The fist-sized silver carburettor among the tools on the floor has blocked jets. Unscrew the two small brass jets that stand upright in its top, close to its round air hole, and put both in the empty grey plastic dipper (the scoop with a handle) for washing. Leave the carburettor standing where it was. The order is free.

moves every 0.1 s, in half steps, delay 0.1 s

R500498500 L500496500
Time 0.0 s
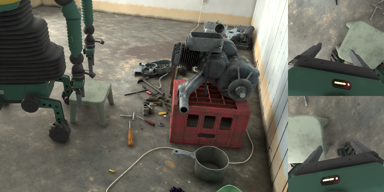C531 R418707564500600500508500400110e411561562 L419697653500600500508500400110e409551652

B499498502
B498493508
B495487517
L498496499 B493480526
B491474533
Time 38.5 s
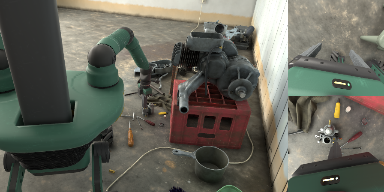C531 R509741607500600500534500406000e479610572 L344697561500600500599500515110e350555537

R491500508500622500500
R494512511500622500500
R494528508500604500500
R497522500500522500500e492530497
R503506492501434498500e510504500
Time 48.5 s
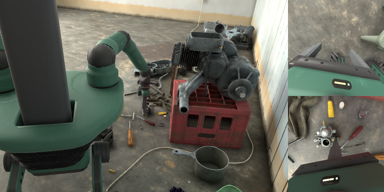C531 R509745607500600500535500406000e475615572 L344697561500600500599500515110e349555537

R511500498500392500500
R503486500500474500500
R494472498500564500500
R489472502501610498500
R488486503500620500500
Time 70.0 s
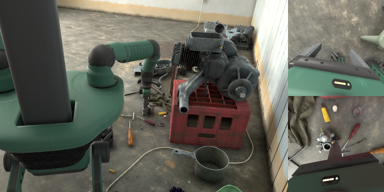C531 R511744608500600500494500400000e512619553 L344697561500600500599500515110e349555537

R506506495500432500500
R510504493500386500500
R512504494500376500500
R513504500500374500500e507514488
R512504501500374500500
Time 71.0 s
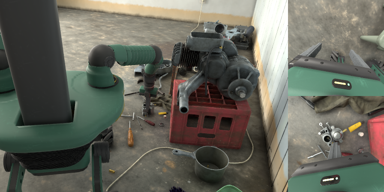C531 R514744608500600500595501469000e515625549 L344697561500600500599500515110e349555537

R490486497500620500500e491474516
R487496500500622500500e484480518
R488498503500622500500e483492520
R489512504500622500500
R491526506500606500500
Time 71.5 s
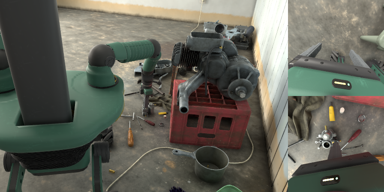C531 R511742608500600500516500401000e513618553 L344697561500600500599500515110e349555537

R497520500500524500500
R506506495501434498500
R510504493500386500500
R512504494500376500500
R512504497500374500500
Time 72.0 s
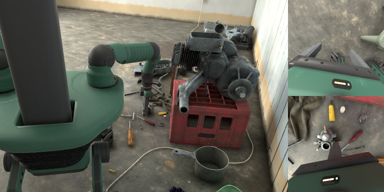C531 R512745608500600500538500407000e513622553 L344697561500600500599500515110e349555537

R513504500500374500500
R512504504498376499500
R509504504498384499500
R505506504500424500500
hold
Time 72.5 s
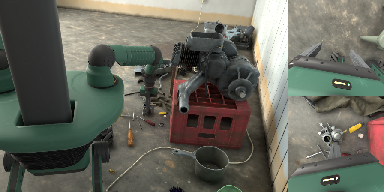C531 R515745609500600500599500487000e515626549 L344697561500600500599500515110e349555537

R498506499500492500500
hold
hold
R494488495498548499500e499478504
R490472493498598499500e502460511
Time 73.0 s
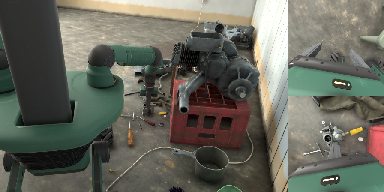C531 R515745609500600500599501489000e515626549 L344697561500600500599500515110e349555537

R489472494501620498500
R488486496500622500500
R486496499500622500500
R488498503500622500500
R489512504500622500500
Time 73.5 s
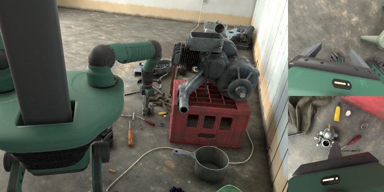C531 R512742608500600500537500407000e514619552 L344697561500600500599500515110e349555537

R491526506500606500500
R497520500500522500500e487518508
R505504496503432500500e505510496
R509504494502386501500
R511504496500376500500
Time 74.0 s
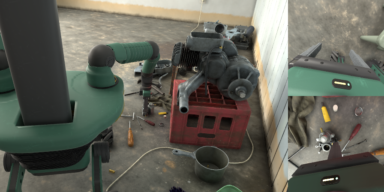C531 R511745608500600500517500401000e512621554 L344697561500600500599500515110e349555537

R511504498500376500500
R512504501500374500500
R510504503500374500500
R508502503500392500500
R500488500500474500500
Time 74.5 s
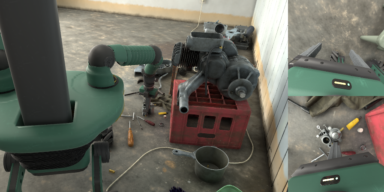C531 R515745608500600501596500471000e515625549 L344697561500600500599500515110e350555537

R492472494498564499500e502466507
R489472494498610499500e498464513
R488486496500620500500e492474514
R487496500500622500500
R488498503500622500500
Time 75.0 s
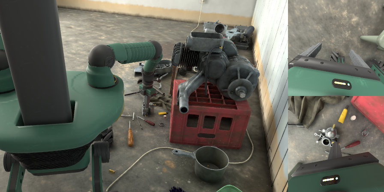C531 R513742607500600500557500418000e515619551 L344697561500600500599500515110e349555537

R489512504500622500500
R491526506500606500500
R497520500501524498500
R505504496501434498500
R510504493500386500500
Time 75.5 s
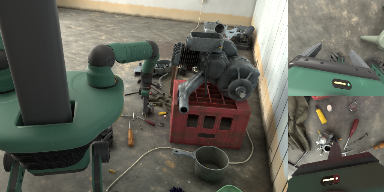C531 R511745608501600500496500400000e511621554 L344697561500600500599500515110e350555537

R512504494499376502500
R512504497499374502500
R513504500500374500500
R510504503500374500500
R509502504500392500500e497514498
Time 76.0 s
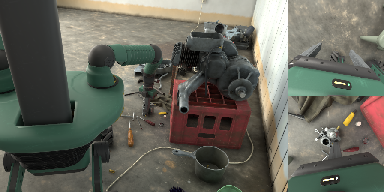C531 R514745608500600500587500451000e515624550 L344697561500600500599500515110e349555537

R501488498500474500500
R493474492498564499500
R492472494500610497500
R488484499501622498500
R486494499500622500500
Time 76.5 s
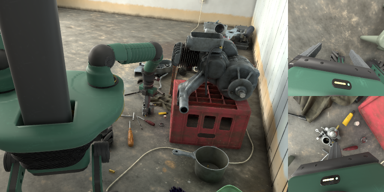C531 R513742608501600500574500433000e516620550 L344697561500600500599500515110e349555537

R486500502500622500500
R488512506500622500500e477506520
R491526506500606500500e473516520
R499520502502524501500
R506504495502434501500
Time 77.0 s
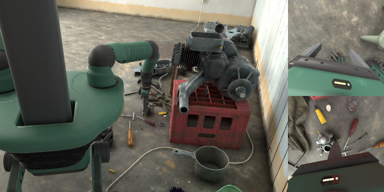C531 R510745608500600499483499401000e511620554 L344697561500600500599500515110e349555537

R510504493500386500500
R512504494500376500500
R512504497500374500500
R513504500500374500500
R510504503500374500500
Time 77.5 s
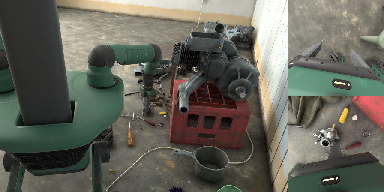C531 R513745608500600500574500433000e514623551 L344697561500600500599500515110e349555537

R509504504498384499500
R506504502498426499500
R501504498500470500500
hold
hold
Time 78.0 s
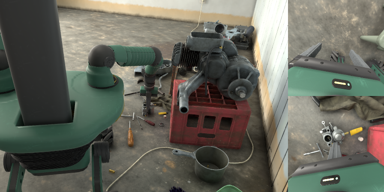C531 R515745609499600500600501493000e515626549 L344697561500600500599500515110e350555537

R495488494498548499500e499478504
R490472490498596499500e503460510
R489472494500618500500e501460508
R488486496500622500500
R486494499500622500500
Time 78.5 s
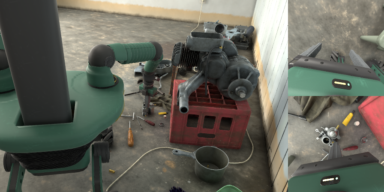C531 R513742608500600500574500432000e516620550 L344697561500600500599500515110e349555537

R486498502500622500500
R489512504500622500500
R491528506500606500500
R499522502500522500500
R505504496500432500500
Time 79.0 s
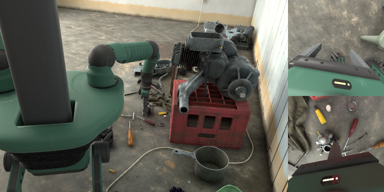C531 R511745608500600499483499401000e511620554 L344697561500600500599500515110e349555537

R509504494500386500500
R511504496502376501500
R511504498502376501500
R510506500500376500500e503518492
R510504503498374499500e498518496
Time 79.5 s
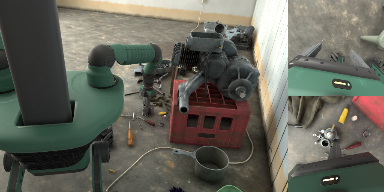C531 R514745608500600501574501433000e515623550 L344697561500600500599500515110e349555537

R508502503498390499500e498516496
R498488499500474500500e504494498
R490474493500564500500e507468500
R490472493500610500500e504464505
R490484497500620500500
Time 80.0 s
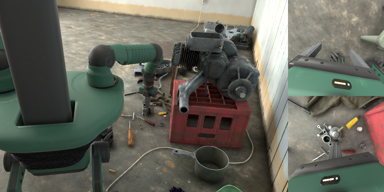C531 R514742608500600500587500450000e516622550 L344697561500600500599500515110e350555537

R487494500500622500500
R486500502500622500500
R488512506500622500500
R491526506500606500500
R499520502500524500500
